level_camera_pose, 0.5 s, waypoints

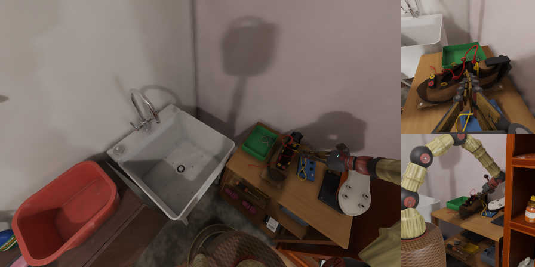R 556 707 369, -49 66 56, 75 -1 66, 1. Base. Head 39 54. Camera 842, 0 81 59, 100 0 0
R639677342451566556575499566001 B500500500 E500500

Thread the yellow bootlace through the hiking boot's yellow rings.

R638677343443551565575500566000
